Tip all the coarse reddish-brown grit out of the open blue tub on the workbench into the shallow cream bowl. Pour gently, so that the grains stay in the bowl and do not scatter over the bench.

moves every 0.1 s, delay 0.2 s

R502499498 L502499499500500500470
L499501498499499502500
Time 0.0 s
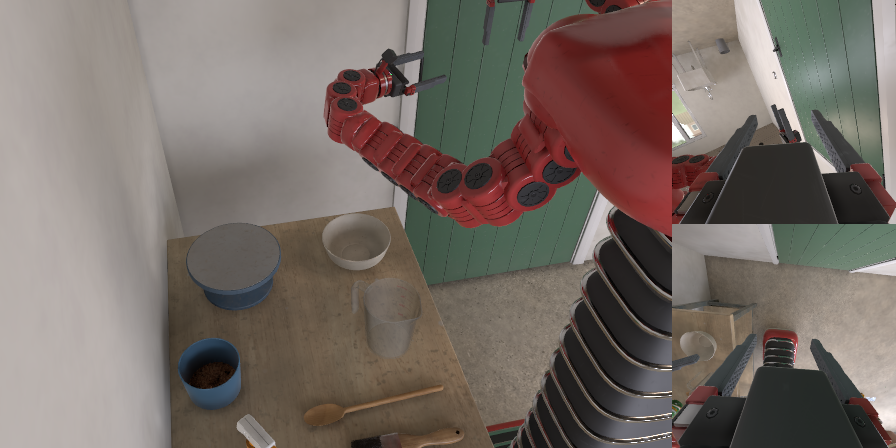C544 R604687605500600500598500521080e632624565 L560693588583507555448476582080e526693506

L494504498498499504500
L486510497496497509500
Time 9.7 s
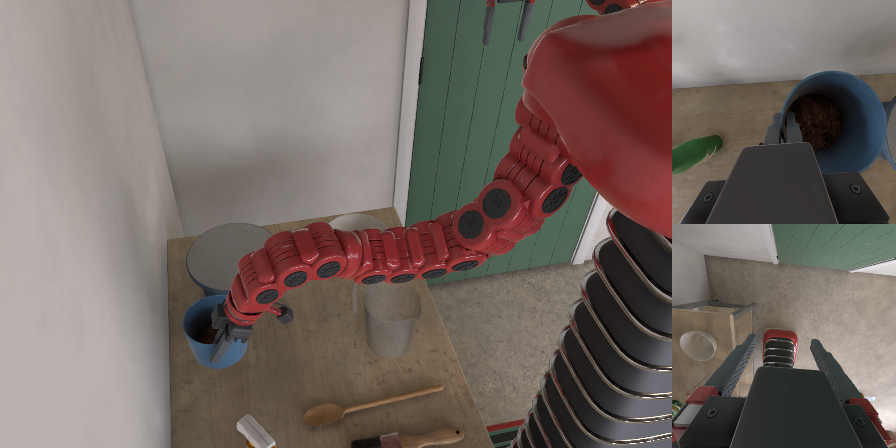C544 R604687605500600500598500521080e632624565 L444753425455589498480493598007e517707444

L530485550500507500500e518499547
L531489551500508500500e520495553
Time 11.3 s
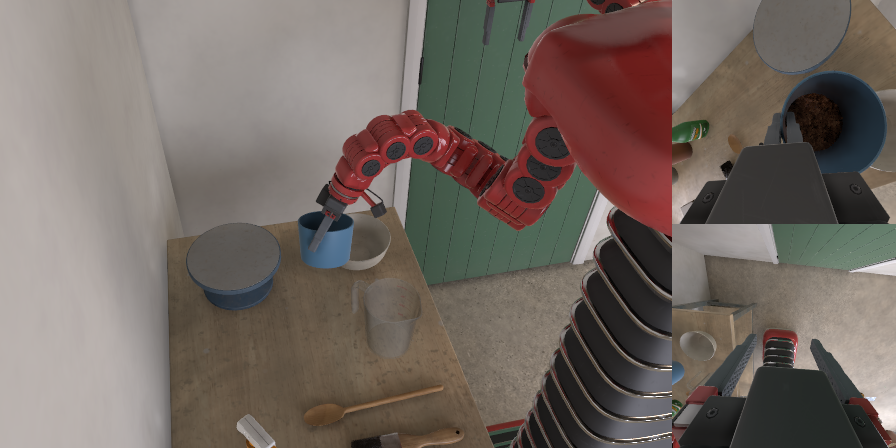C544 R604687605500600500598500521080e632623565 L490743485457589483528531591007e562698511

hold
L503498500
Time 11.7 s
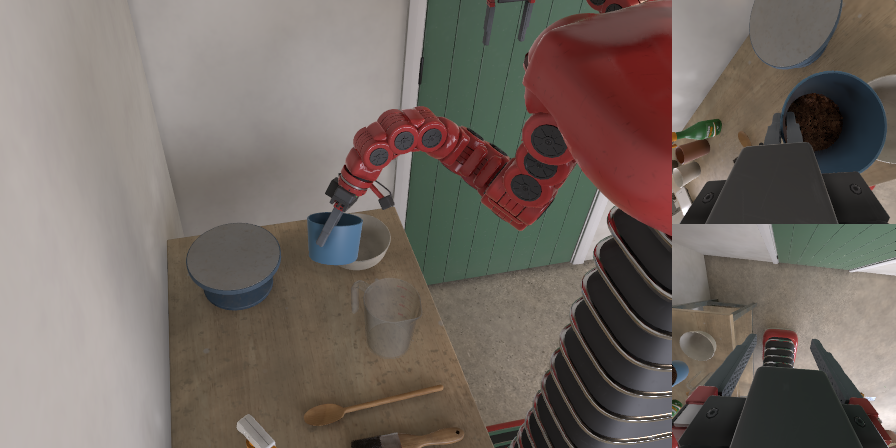C544 R604687605500600500598500521080e632624565 L493743488456586476531540586007e568701513

hold
L504498501498501500500
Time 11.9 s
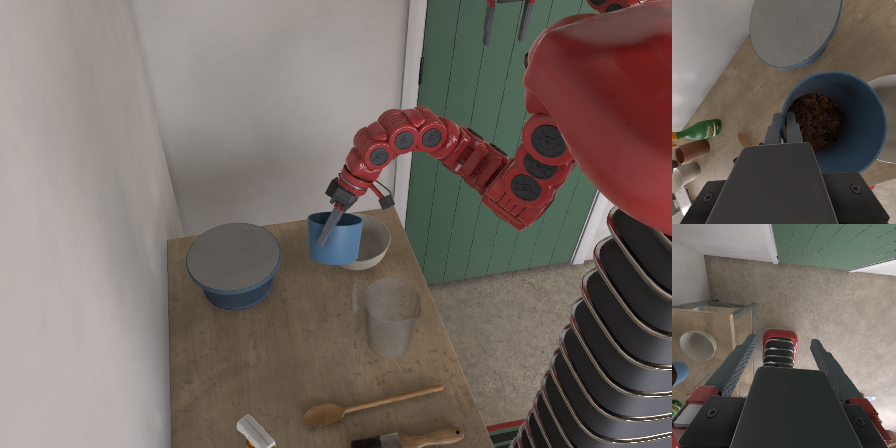C544 R604687605500600500598500521080e632624565 L493743488456587476531540586007e568700513

L507497503494503500500
L511496506489505501500
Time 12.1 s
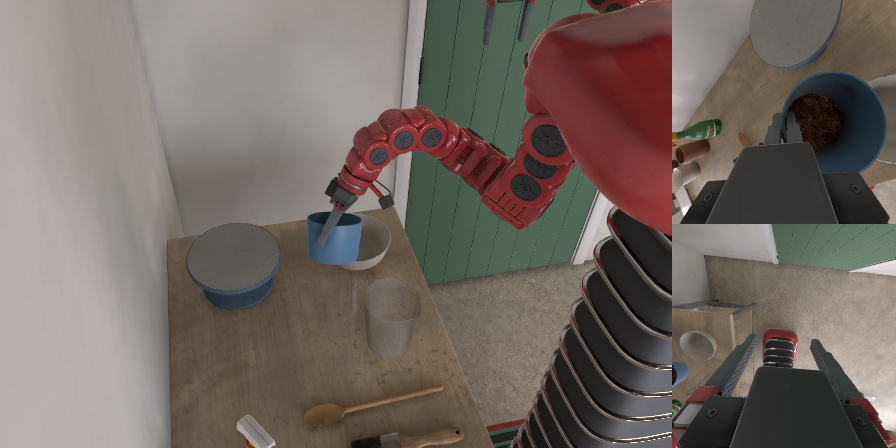C544 R604687605500600500598500521080e632624565 L493742488456586476531540586006e568700514

L513495509484506501500
L513495511482507501500
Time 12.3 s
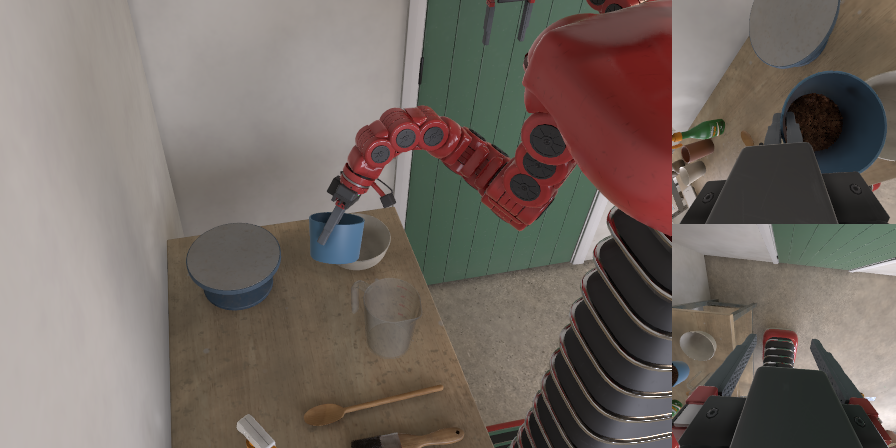C544 R604687605500600500598500521080e632624565 L494742489455585472533544583006e569701514

L511494511481507502500
L508495511481507502500
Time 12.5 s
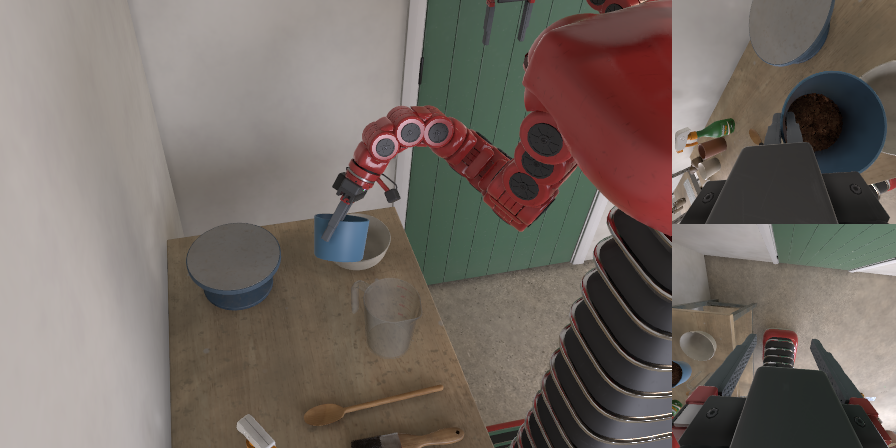C544 R604687605500600500598500521080e632624565 L497741490454581464536554576007e573704515

L506495511481507503500
L503495513481507503500
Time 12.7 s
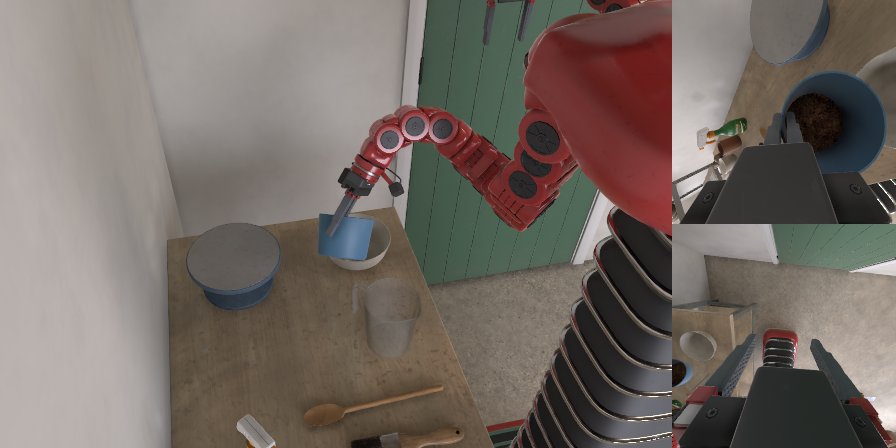C544 R604687605500600500598500521080e632624565 L498740493451575456539564567007e576707516

L501496514481507504500
L500497514481507505500
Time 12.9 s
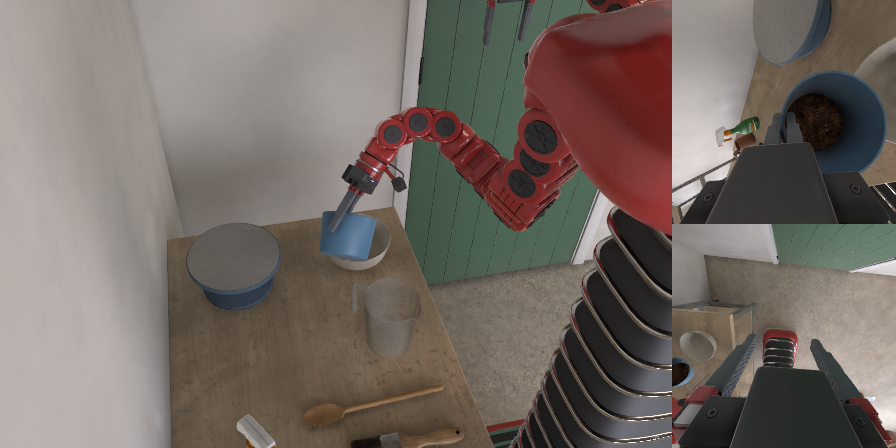C544 R604687605500600500598500521080e632624565 L499740494449570450540571558007e578711517

L500498515482508505500
L500499515484508505500
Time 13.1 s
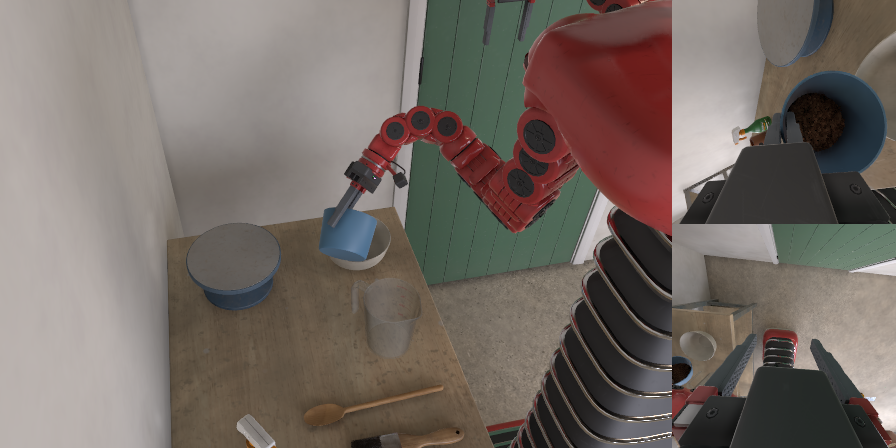C544 R604687605500600500598500521080e632624565 L499739498444559443540580544007e580714518

L501500515485508505500
L501500514486507505500
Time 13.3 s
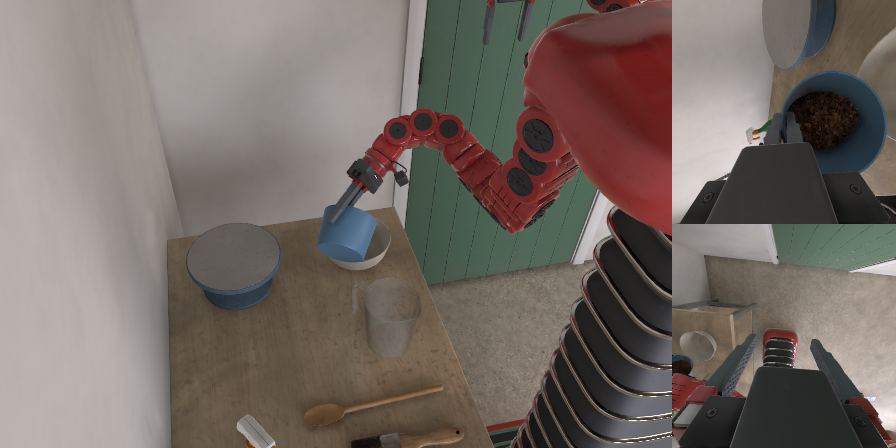C544 R604687605500600500598500521080e632624565 L499739500440552440539585535007e581718518

L502500514487507505500
L502499513488507505500
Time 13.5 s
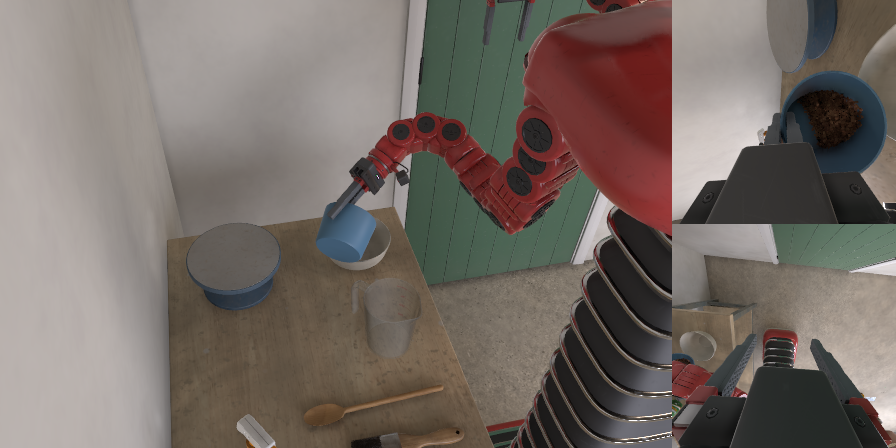C544 R604687605500600500598500521080e632624565 L499739503435544437538590523007e582721518

L502500512489507504500
L502501511490506504500
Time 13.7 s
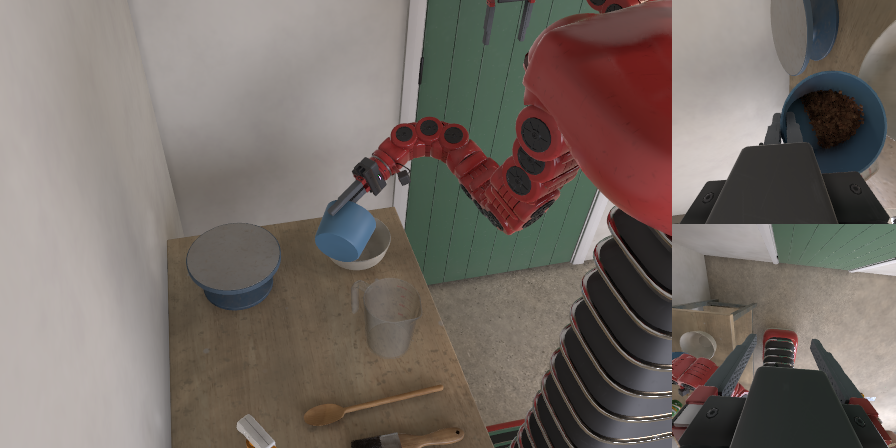C544 R604687605500600500598500521080e632624565 L499740507430534437535593511007e583724517

L503500511491505504500
L503500510492505504500
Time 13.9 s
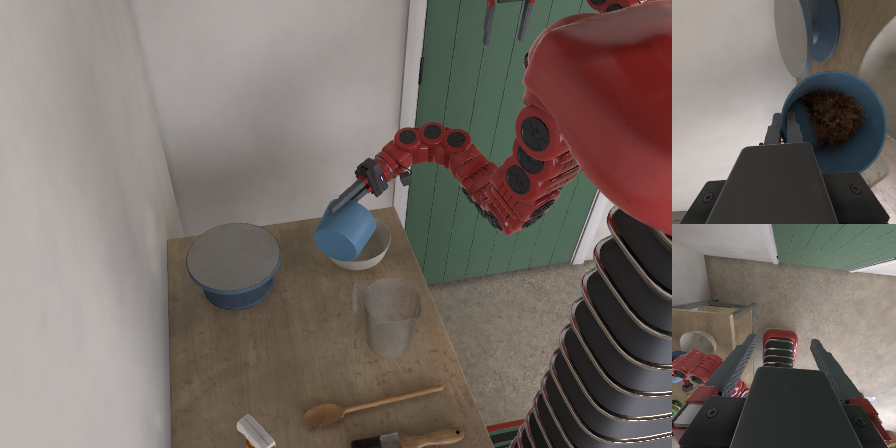C544 R604687605500600500598500521080e632624565 L499740509427527438533595502007e584726517

L503499509492505503500
L503499508493505503500
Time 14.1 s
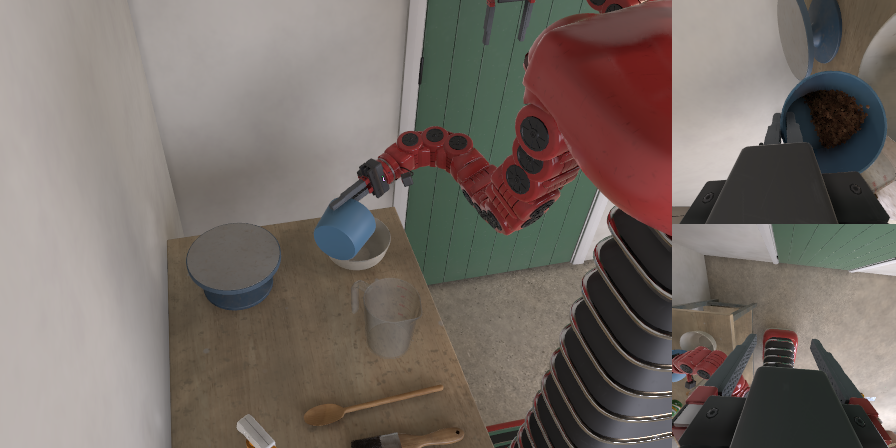C544 R604687605500600500598500521080e632624565 L499740511424521439530595495007e585728517

L503499508493504503500
L504499508493504503500
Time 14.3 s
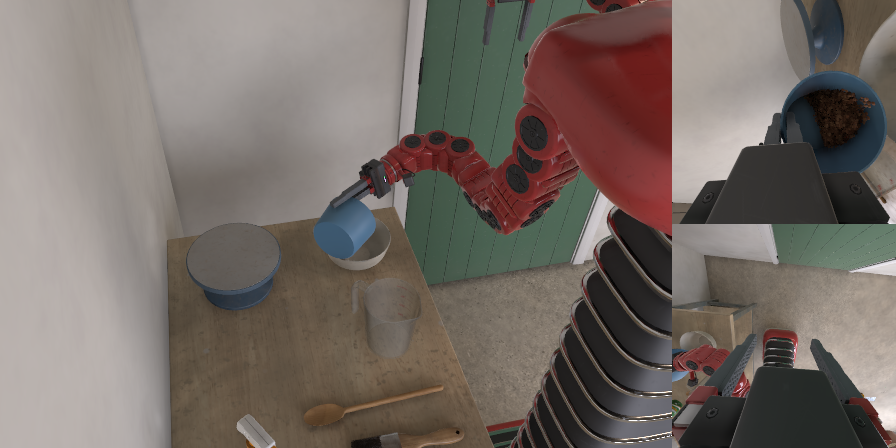C544 R604687605500600500598500521080e632624565 L500740513422516440528596490007e585729516

L504499508493504503500
L504499507493505503500
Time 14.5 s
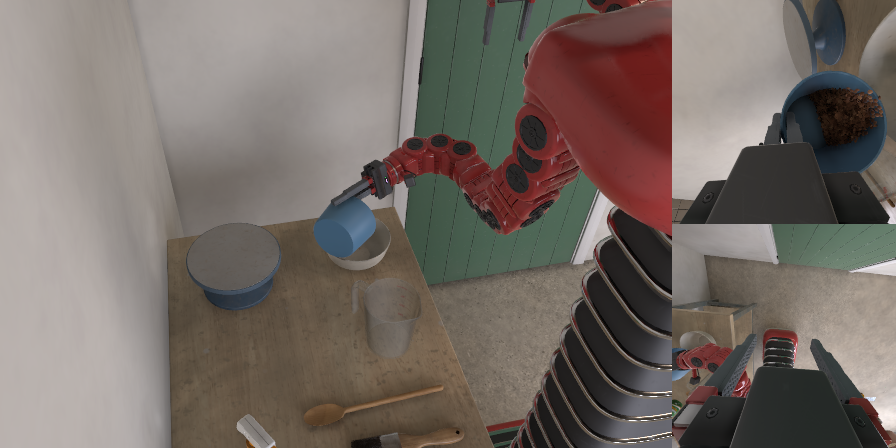C544 R604687605500600500598500521080e632624565 L500740515420512442525596485007e586730516

L504499507493505503500
L504499508493504504500
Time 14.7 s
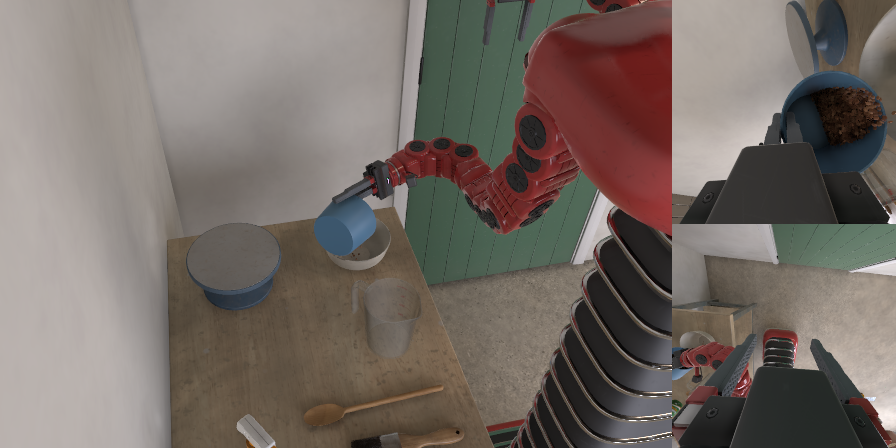C544 R604687605500600500598500521080e632624565 L501740517418508443523595480007e586731516

L504499508493504504500
L504499508493504504500
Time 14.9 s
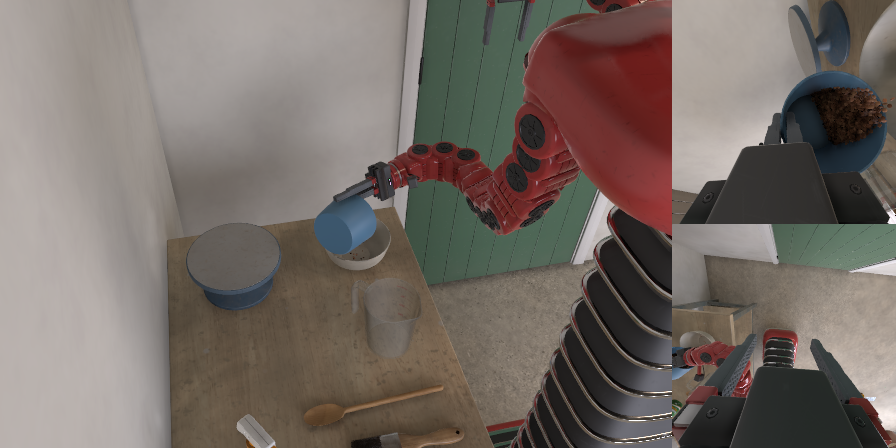C544 R604687605500600500598500521080e632624565 L501741518416503446520595474007e587733515

L505499507493505503500
L505498507493505503500
